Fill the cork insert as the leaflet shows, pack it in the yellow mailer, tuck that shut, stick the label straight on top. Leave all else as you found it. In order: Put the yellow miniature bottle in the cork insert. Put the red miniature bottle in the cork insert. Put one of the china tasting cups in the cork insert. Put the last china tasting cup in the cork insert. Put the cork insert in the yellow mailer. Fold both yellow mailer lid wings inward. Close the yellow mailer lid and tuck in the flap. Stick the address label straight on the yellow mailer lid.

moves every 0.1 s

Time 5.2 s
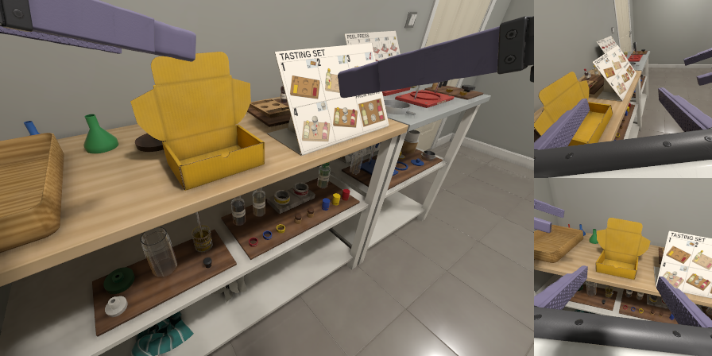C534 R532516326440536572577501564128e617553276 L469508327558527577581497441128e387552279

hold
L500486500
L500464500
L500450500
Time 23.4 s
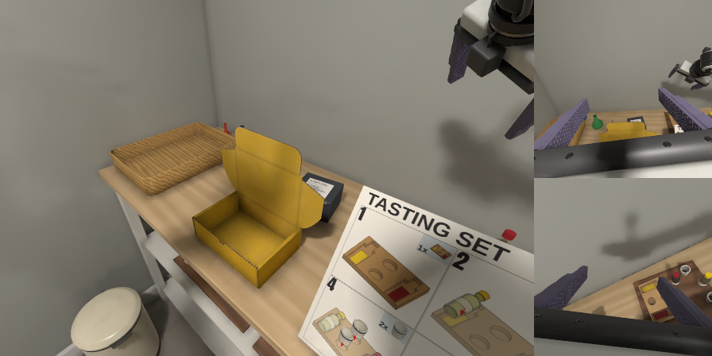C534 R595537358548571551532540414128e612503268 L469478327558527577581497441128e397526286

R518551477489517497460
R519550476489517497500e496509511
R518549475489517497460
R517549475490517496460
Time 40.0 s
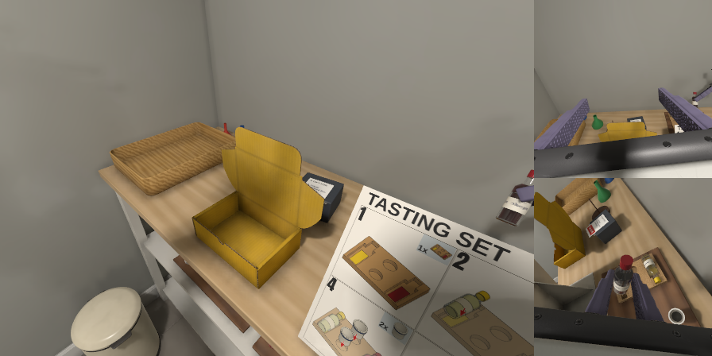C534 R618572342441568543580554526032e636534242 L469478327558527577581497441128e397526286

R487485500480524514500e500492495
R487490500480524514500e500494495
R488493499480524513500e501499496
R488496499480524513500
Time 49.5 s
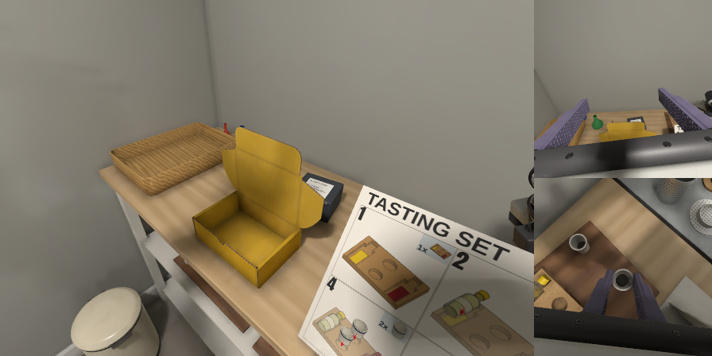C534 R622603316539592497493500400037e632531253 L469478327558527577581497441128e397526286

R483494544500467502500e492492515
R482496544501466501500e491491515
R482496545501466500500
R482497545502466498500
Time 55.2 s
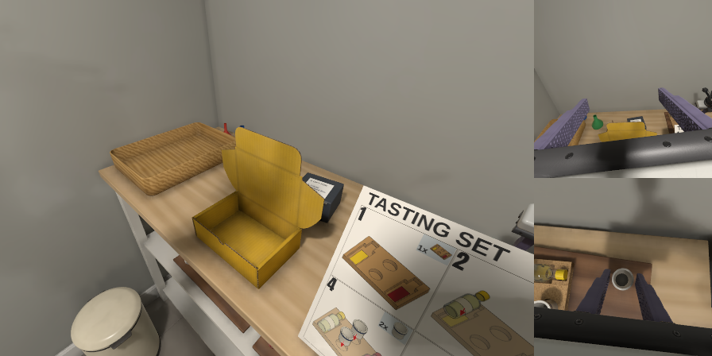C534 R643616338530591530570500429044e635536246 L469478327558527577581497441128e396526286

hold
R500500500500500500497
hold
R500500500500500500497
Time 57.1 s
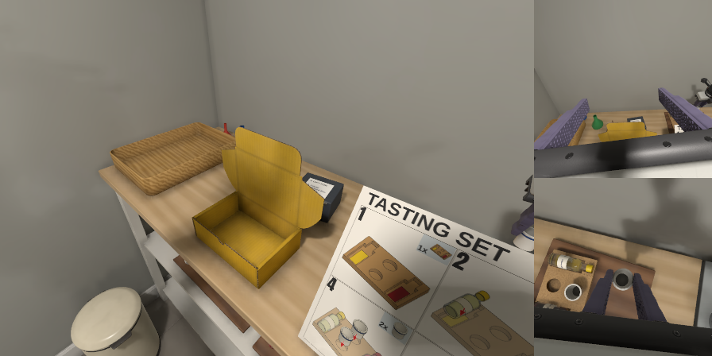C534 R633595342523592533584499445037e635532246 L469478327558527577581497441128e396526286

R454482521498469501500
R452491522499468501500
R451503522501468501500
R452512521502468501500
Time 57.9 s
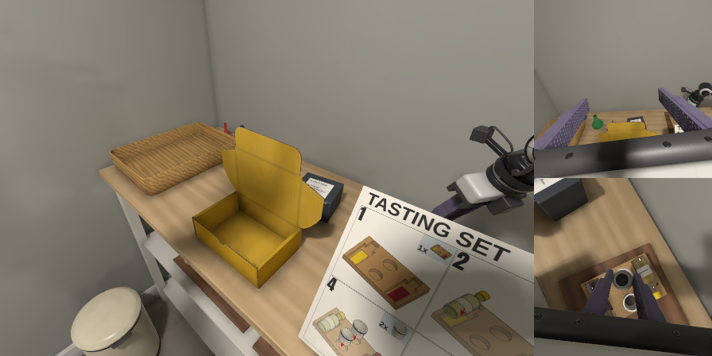C534 R597604357491591541597499524037e629531260 L469478327558527577581497441128e396526286

R498525501
R500509500
hold
hold
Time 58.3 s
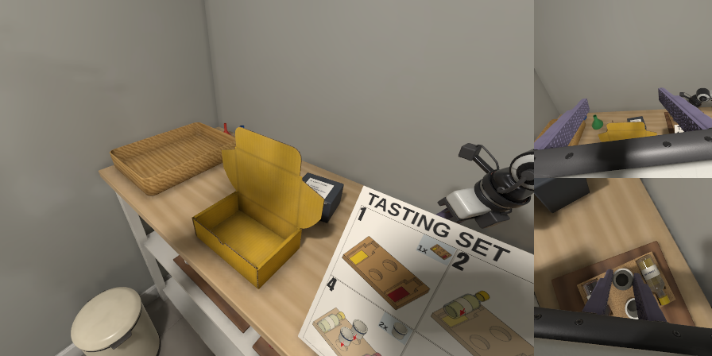C534 R597610358489591541597500526037e629533261 L469478327558527577581497441128e396526286

R500505500500502501500
R500510500500503501500
R500511500
R499510500499501500511
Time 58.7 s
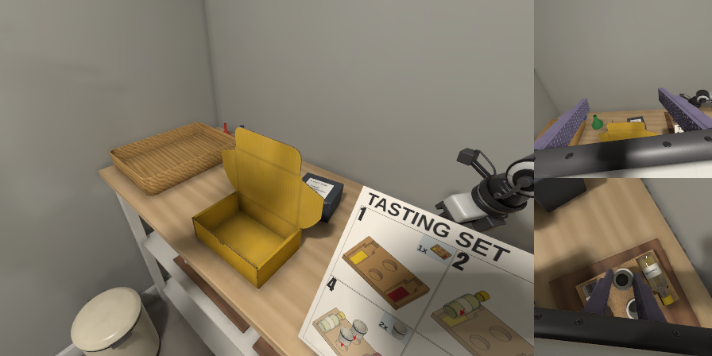C534 R597613358490591541597501523037e628534261 L469478327558527577581497441128e396526286

R500506500
hold
hold
hold
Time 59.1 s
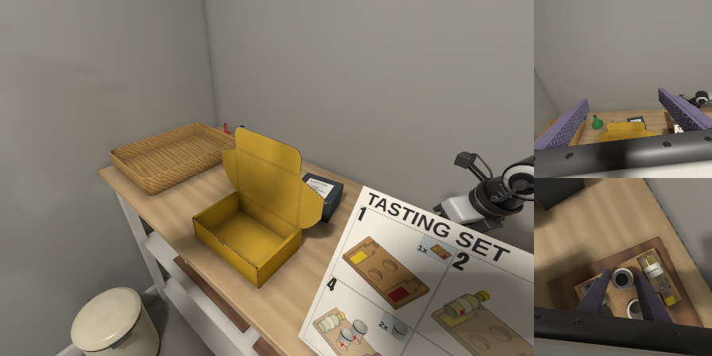C534 R597615358490591540597501523048e628534262 L469478327558527577581497441128e396526286

hold
R501481497500501501500
R502464493498504501540
R502465490493514502540
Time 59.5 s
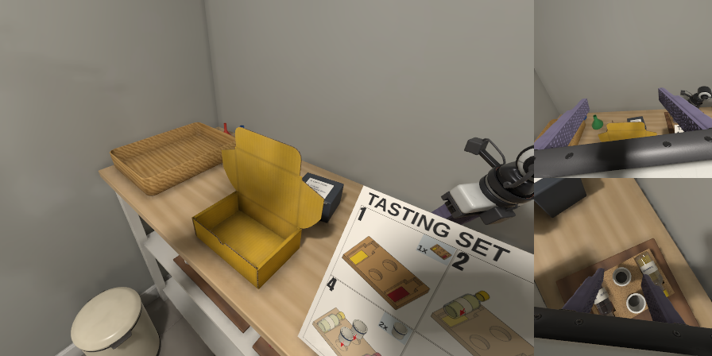C534 R597605356491592539598502517080e629533260 L469478327558527577581497441128e396527286

R502476490487524504540
R504479493485529504540e485482520
R507478496485531502500e481479522
R511479496486531500500
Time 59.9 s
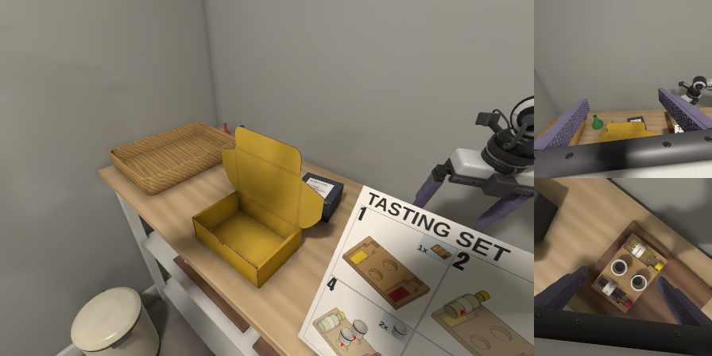C534 R600595353500598521596506473128e624525266 L469478327558527577581497441128e397526286

R511484495486531500500
R507500496487531502500
R503517499488528503500
R501534500492518503500
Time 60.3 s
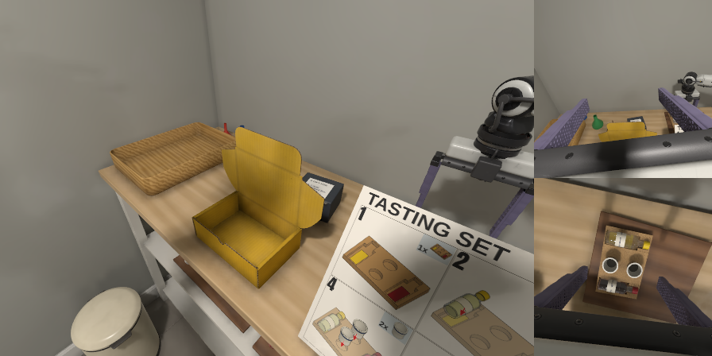C534 R602598352501600501576500434128e615524276 L469478327558527577581497441128e397526286

R500542501497507501500
R500529501
R500509501501500500500
R500500500
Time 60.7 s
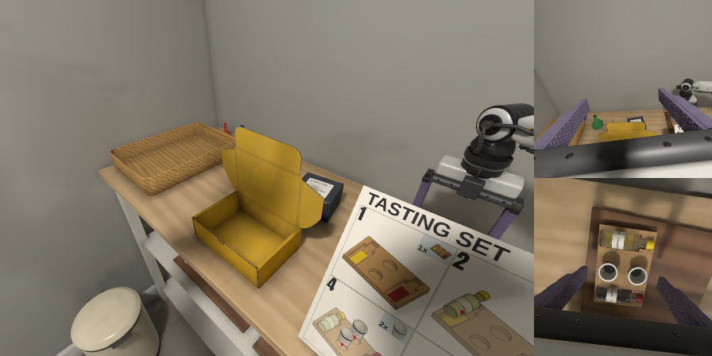C534 R602608352500600500573500432128e614529279 L469478327558527577581497441128e397526286

hold
R500502500
R500513501
R500525500500499500500
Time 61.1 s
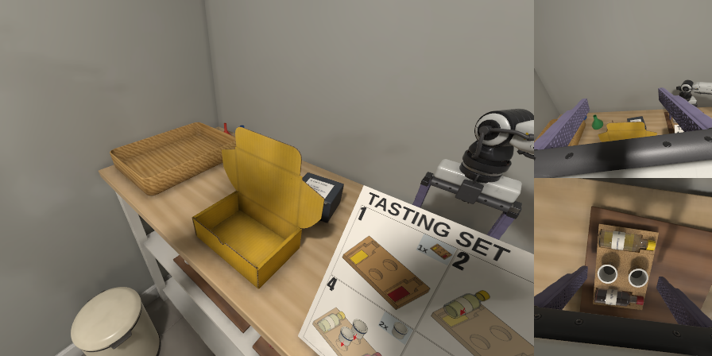C534 R602611352500600500573500432128e614530279 L469478327558527577581497441128e397526286

R500529500
R500525500
R500515500
hold
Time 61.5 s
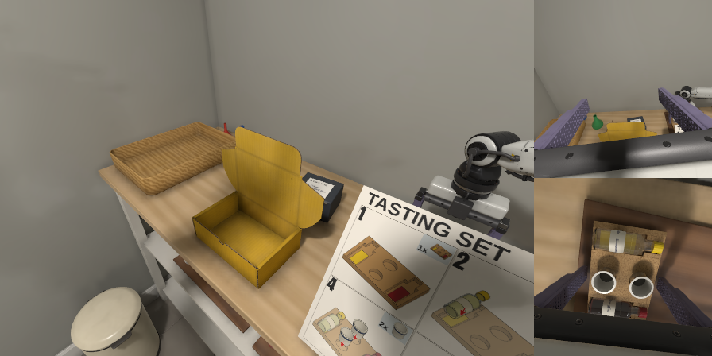C534 R602620352500600500574500433128e614534280 L469478327558527577581497441128e397526286

hold
R500499500500500500493
hold
hold
R500500500500500500493
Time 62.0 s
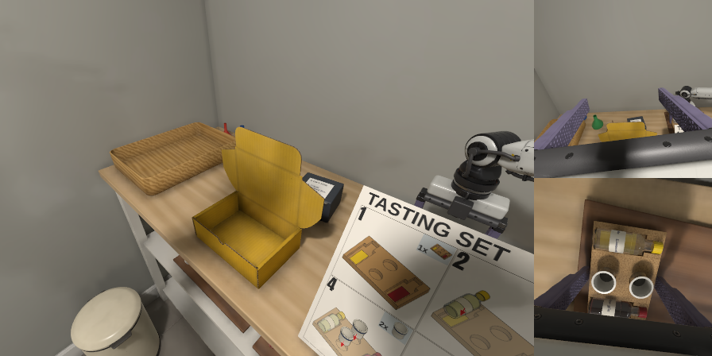C534 R602620352500600500574500433121e614534280 L469478327558527577581497441128e397526286

R500500500500500500493
R500500500500500500493
hold
hold
R500500500500500500493
R500500500500500500504
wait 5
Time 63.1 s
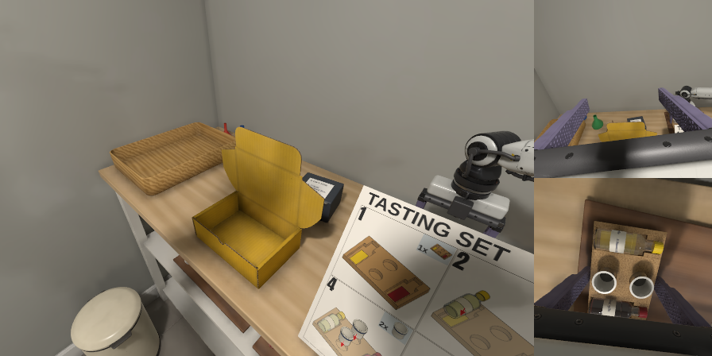C534 R602620352500600500574500433115e614534280 L469478327558527577581497441128e397526286

R500482500
R500464500
R498450500e501477494
R496446498500499500500e498475497
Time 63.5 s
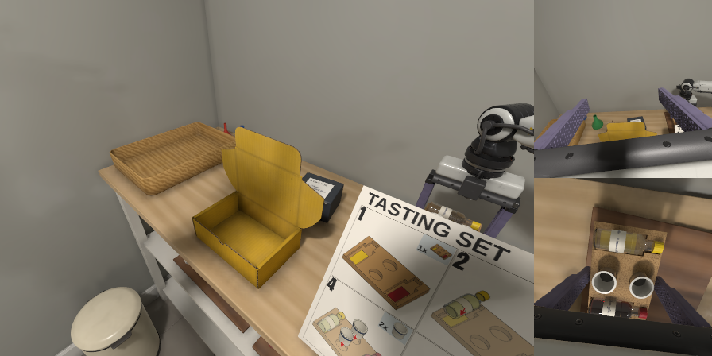C534 R602604352500600501574500433115e614529278 L469478327558527577581497441128e396526286

R495444499500498500500
R494445499500498500500
R494446498500498501500
R493447497499498500500
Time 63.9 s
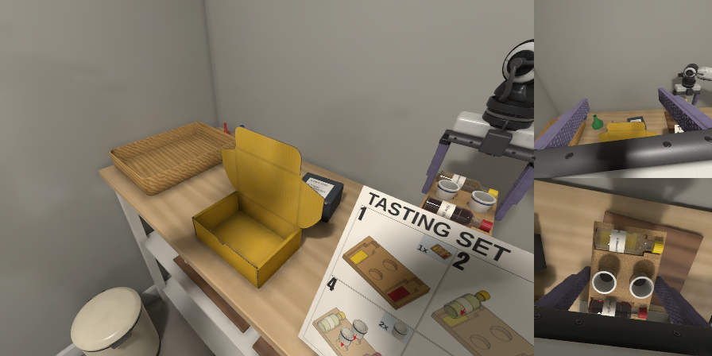C534 R600581351500600501576501435115e613519277 L469478327558527577581497441128e396526286

R493447497499498500500
R493447497500498500500
R493446497500497500500
R491447497500497500500
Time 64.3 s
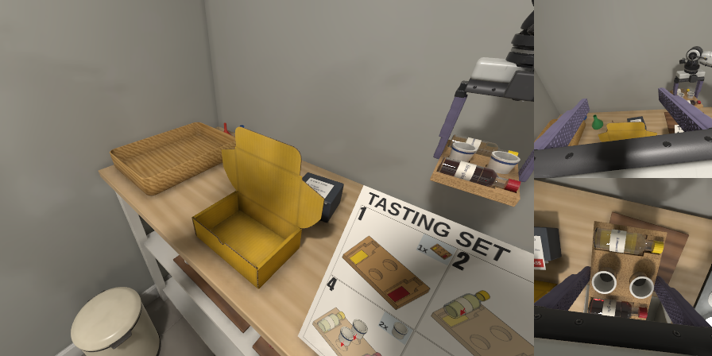C534 R597558350500600500579500438115e607511277 L469478327558527577581497441128e396526286

R485450495500497500500
R478454491500497499500
R467463487500496499500e486479495
R459474484500496500500e491482493
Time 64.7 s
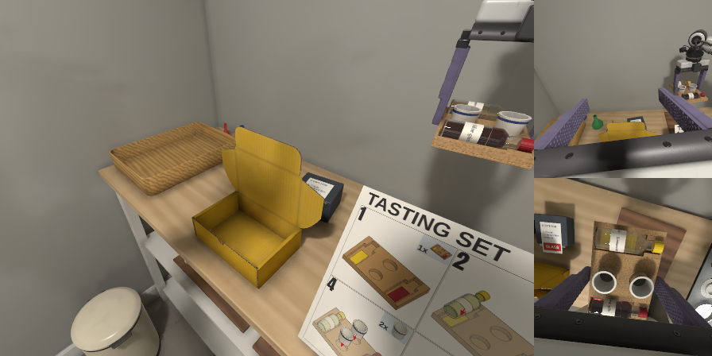C534 R585540345501600500582499442115e600502277 L469478327558527577581497441128e396526286

R454485482500496501500
R451493481500495501500
R450498481500495500500
R450499481500495501500
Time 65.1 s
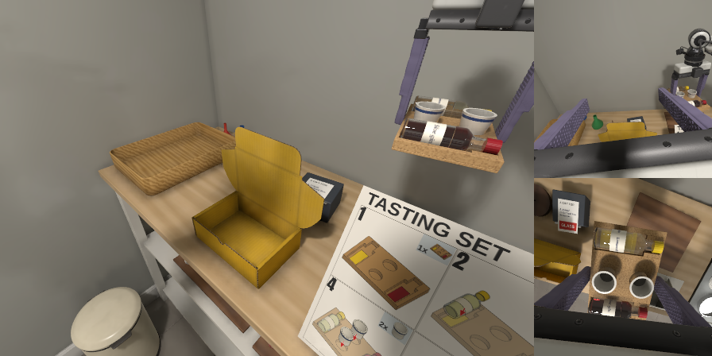C534 R564538337501600501586499448115e598497275 L469478327558527577581497441128e396526286

R450499480499495501500
R453499482499496501500
R471500489
R490500496500499501500
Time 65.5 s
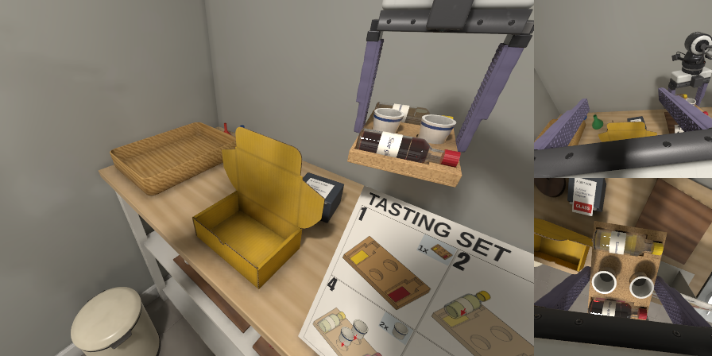C534 R549538331501600500588499452115e594495276 L469478327558527577581497441128e397526286

hold
hold
B500500501
B500500505
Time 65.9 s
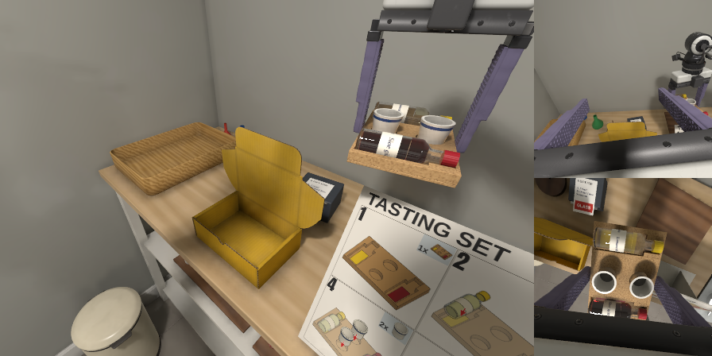C534 R548538331500600500588500453115e594495276 L469478327558527577581497441128e396526286

B500500513
B500500522
R499498500 B500500530
L498500499 B500500539
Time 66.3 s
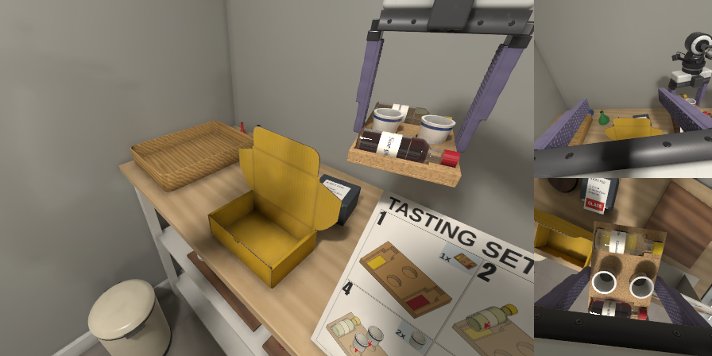C534 R548538331500600500588500453115e595495275 L469478327558527577581497441128e398526287

B500500547
R499499500 B500500554
L499500500 B500500560
B500500566
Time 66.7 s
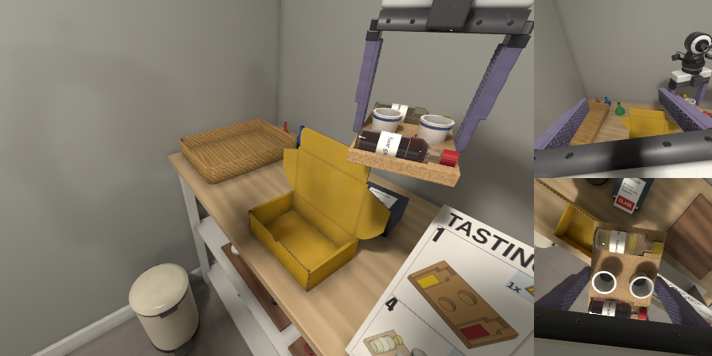C534 R548538331500600500588500453115e595495274 L468478327558527577581497441128e398526288

B500500571
R499499499 B500500576
B500500579
L499500499 B500500580
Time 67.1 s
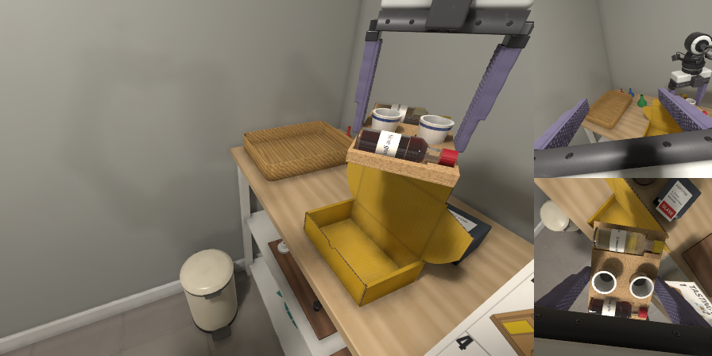C534 R548538331500600500588500453115e596495273 L468478327558527577581497441128e399526289

B500500581
B500500581
B500500580
B500500578
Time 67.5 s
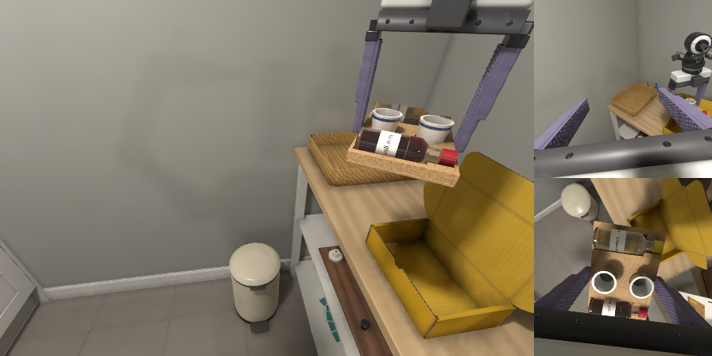C534 R548538331500600500588500453115e594495276 L468478326558527577581497441128e396527285

B500500576
B500500572
B500500566
B500500560
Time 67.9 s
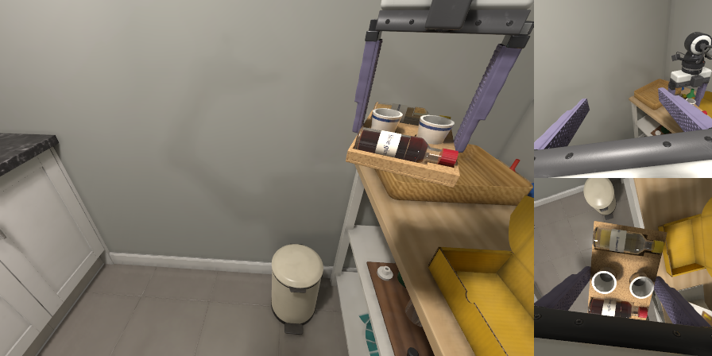C534 R548538331500600500588500453115e595495274 L468478326558527577581497441128e398527288

R501499500501500500500 B500500554
L501500500 B500500547
B500500539
B500500530
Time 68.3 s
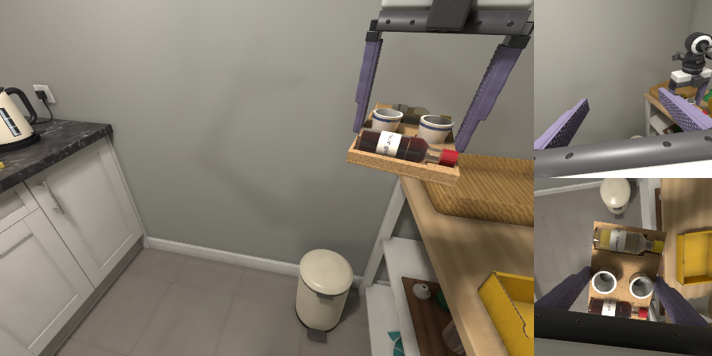C534 R548538331500600501588500453115e595495275 L468478327558527577581497441128e397527287

L501499500 B500500522
R501499499 B500500513
L502500500 B501500505
B506500500
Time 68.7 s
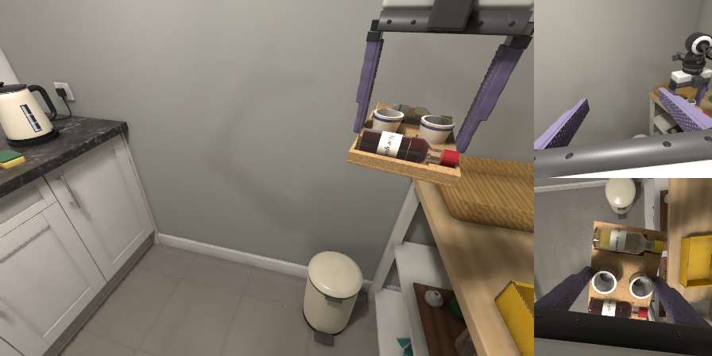C534 R549538331500600501588500453115e594495276 L469478327558527577581497441128e396526286

B514500499
B524500500
R500500502499500500500 B532500501
B540500501
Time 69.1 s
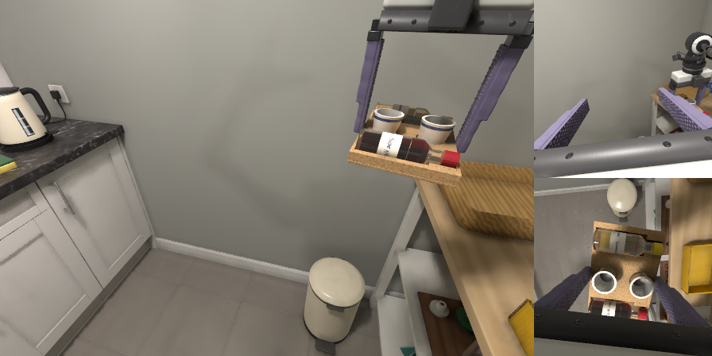C534 R549538331500600500588500453115e594495274 L469478327558527577581497441128e397526284

B547500501
B554500501
B559500500
B564500500
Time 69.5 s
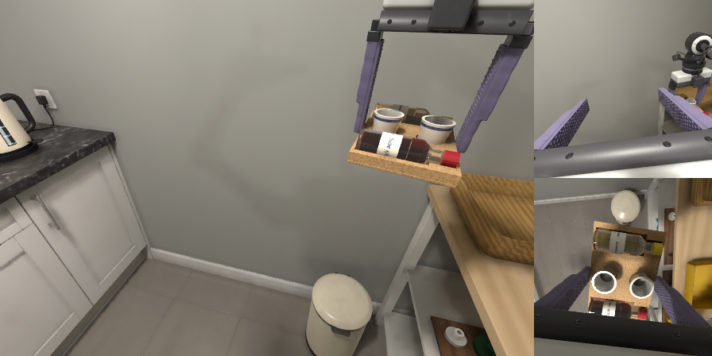C534 R549538331500600500588500453115e594495273 L469478327558527577581497441128e397526282

B567500501
B568500501
B569500501
B569500501
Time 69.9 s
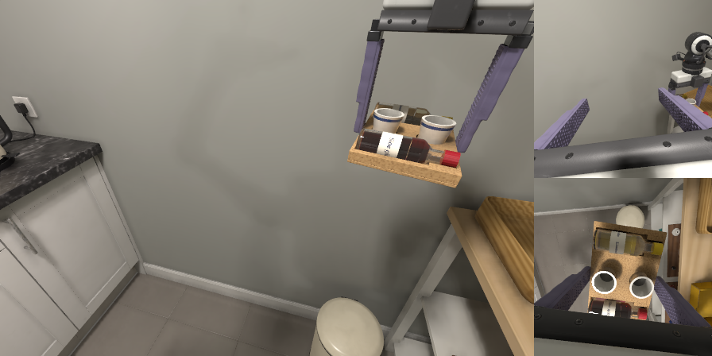C534 R549538331500600500588500453115e594495272 L469478327558527577581497441128e397526282

B568500501
B565500501
B562500501
B557500500
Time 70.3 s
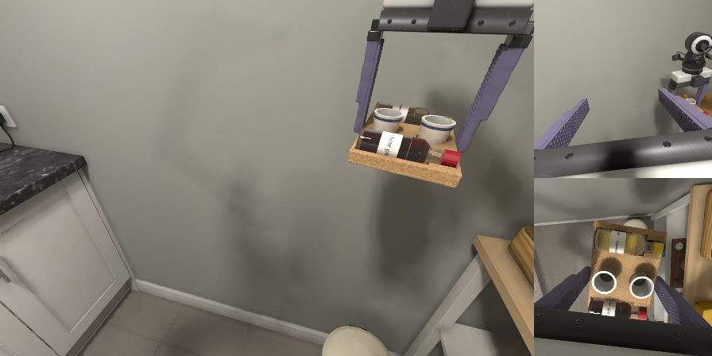C534 R549538331500600500588500453115e594495273 L469478327558527577581497441128e396526282

B551500500
B544500501
B536500501
B528500500
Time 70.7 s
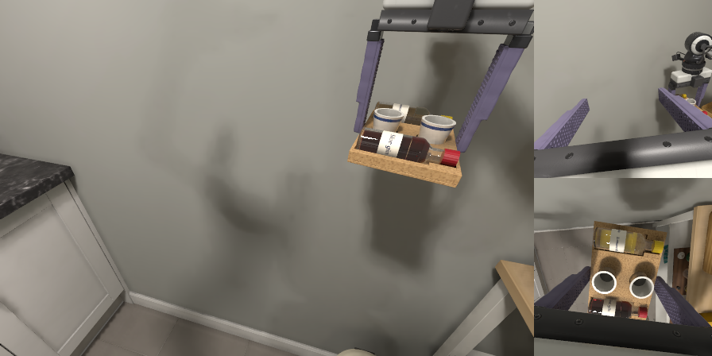C534 R549538331500600500588500453115e594495274 L469478327558527577581497441128e397526284

B520500500
B511500500
B503500499
B499500495
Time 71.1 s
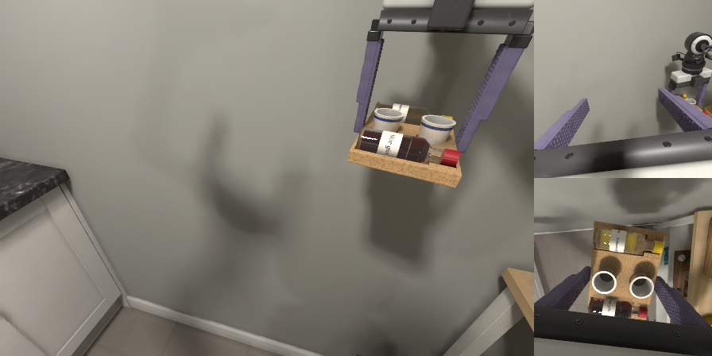C534 R549538331500600500588500453115e594495276 L469478327558527577581497441128e396526286

B499500490
L500500500 B500500483
B501500477
B501500472
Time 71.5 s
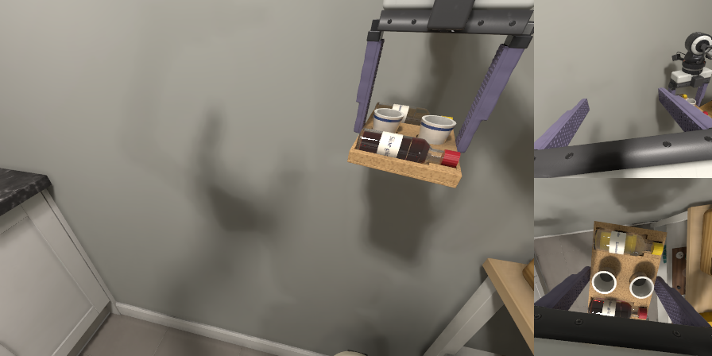C534 R549538331500600500588500453115e593495277 L469478327558527577581497441128e396526284

B501500466
B500500461
R501499500 L501500500 B500500455
B500500450
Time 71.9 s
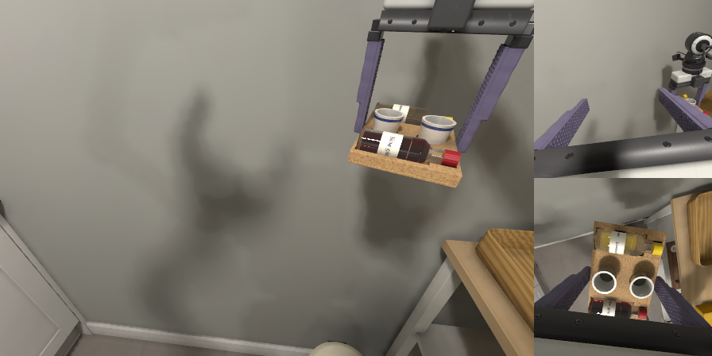C534 R549538331500600500588500453115e593495278 L469478327558527577581497441128e395526284

B500500446
B500500442
R500499499 B500500437
B500500433
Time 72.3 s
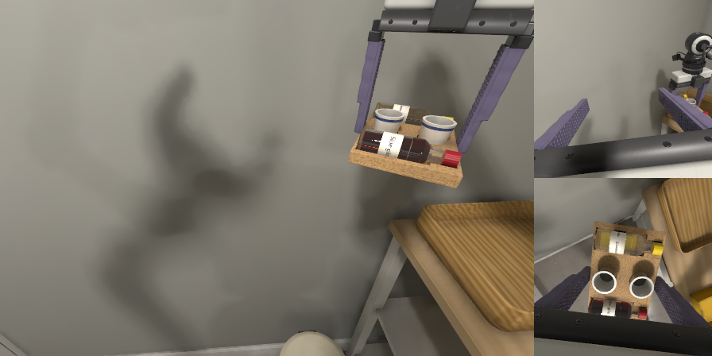C534 R549538331500600500588500453115e593495278 L469478327558527577581497441128e395526283

L501500500 B500500429
B500500426
B500500424
R500498499 B500500422
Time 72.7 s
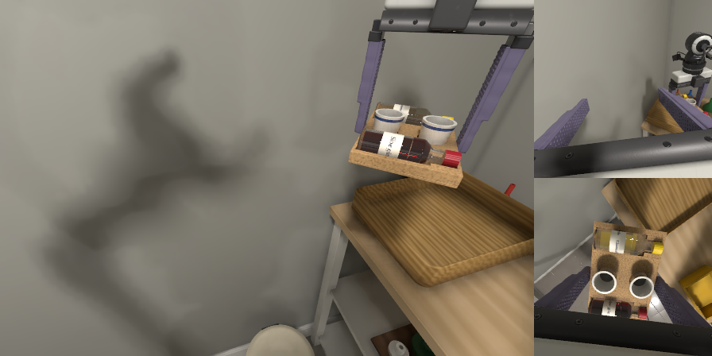C534 R549538330500600500588500453115e592495279 L469478327558527577581497441128e394526283

L500499499 B500500419
B500500417
R501499500 B500500416
B500500415
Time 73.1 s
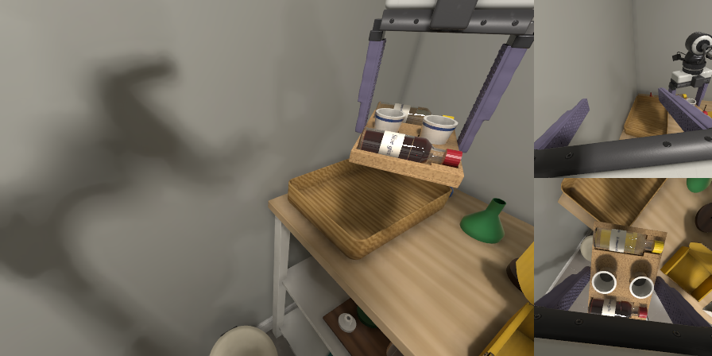C534 R549538330500600500588500453115e592495279 L469478327558527577581497441128e394526282

B500500415
B500500415
L500500499 B500500415
B500500416
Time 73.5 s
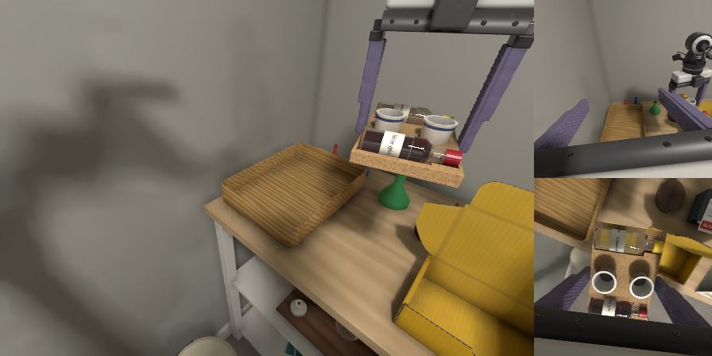C534 R549538331500600500588500453115e592495279 L469478327558527577581497441128e394526282

B500500417
B500500419
B500500421
B500500424
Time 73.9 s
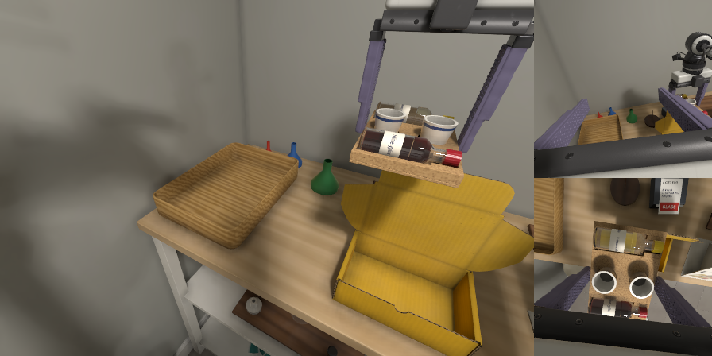C534 R549538331500600500588500453115e593495279 L469478327558527577581497441128e395526283

B500500426
B500500429
B500500433
R499499499 B500500437
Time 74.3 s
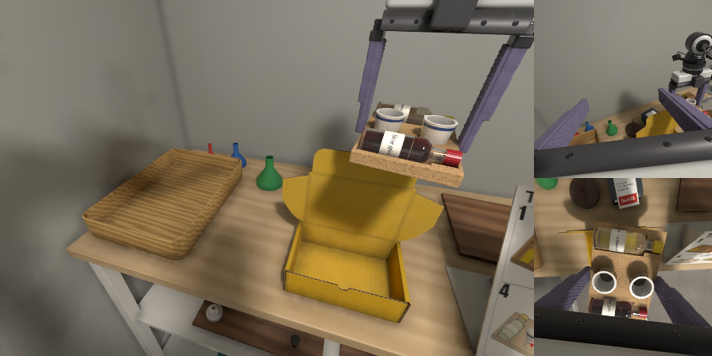C534 R549538331500600500588500453115e593495278 L469478327558527577581497441128e395526283

B500500441
B500500446
B500500451
B500500456
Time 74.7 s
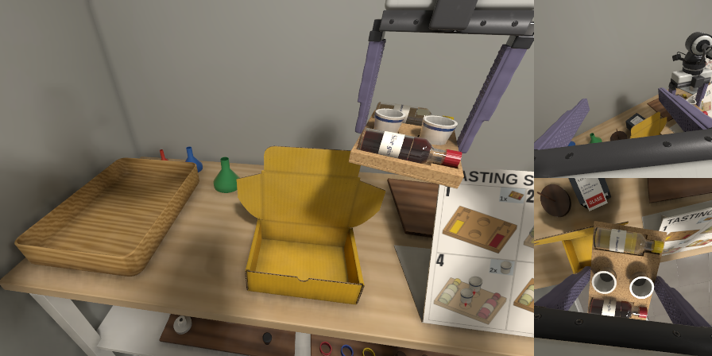C534 R549538330500600500588500453115e593495277 L469478327558527577581497441128e395526284

B500500461
R499499500 L499500499 B500500466
B500500471
B500500477
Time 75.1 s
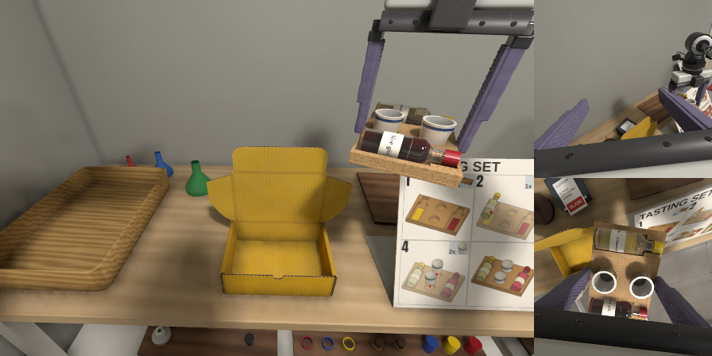C534 R549538330500600500588500453115e594495277 L469478327558527577581497441128e396526285

L499500500 B500500483
R499498500 L498500500 B500500490
B500500495
hold
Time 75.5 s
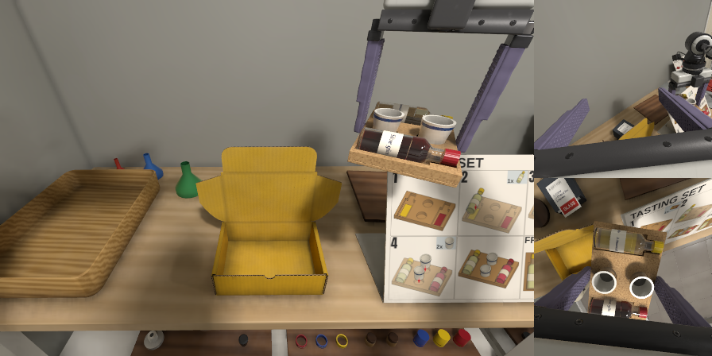C534 R549538331500600500588500453115e594495276 L469478327558527577581497441128e396526286

hold
R500499500
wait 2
R488514500501508500500
R476529501501516500500
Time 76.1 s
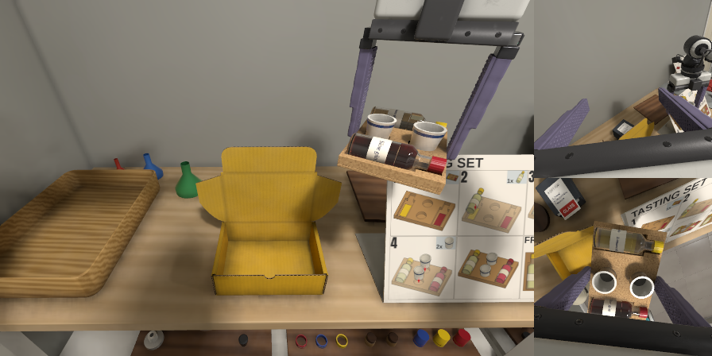C534 R545542331500600501584500445115e594495277 L469478327558527577581497441128e396526286

R471536502501518500500
R470534502501518501500
R471534501501518501500
R472534501501518501500
